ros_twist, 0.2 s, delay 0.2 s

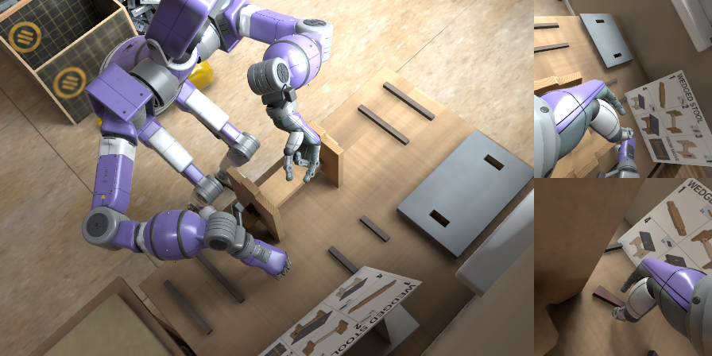R 609 -262 30, 0 0 -100, 96 28 0, 21, tips 15 22 124, 15 72 126, 7 43 74, -10 40 66. L 602 -121 300, 36 -81 -47, -49 -59 64, 17, tips 16 -25 125, 16 -70 126, 6 -43 74, -10 -40 66. Base. Camera 965 -508 1332, -36 29 -89, 79 61 -12

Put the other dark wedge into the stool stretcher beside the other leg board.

right_twist: {linear: {x: -0.002, y: -0.001, z: -0.003}, angular: {x: 0.00, y: 0.00, z: 0.00}}
right_gripper: {position: 0.021}
right_thumb: {thumb_x: 0.000, thumb_y: 0.000, thumb_z: 0.000}
right_index: {index_x: 0.000, index_y: 0.000, index_z: 0.000}
right_middle: {middle_x: 0.000, middle_y: 0.000, middle_z: 0.000}
right_ring: {ring_x: 0.000, ring_y: 0.000, ring_z: 0.000}
left_twist: {linear: {x: 0.000, y: 0.000, z: 0.000}, angular: {x: 0.00, y: 0.00, z: 0.00}}
left_gripper: {position: 0.017}
left_thumb: {thumb_x: 0.000, thumb_y: 0.000, thumb_z: 0.000}
left_index: {index_x: 0.000, index_y: 0.000, index_z: 0.000}
left_middle: {middle_x: 0.000, middle_y: 0.000, middle_z: 0.000}
left_ring: {ring_x: 0.000, ring_y: 0.000, ring_z: 0.000}
cmd_vel: {linear: {x: 0.000, y: 0.000}, angular: {z: 0.00}}
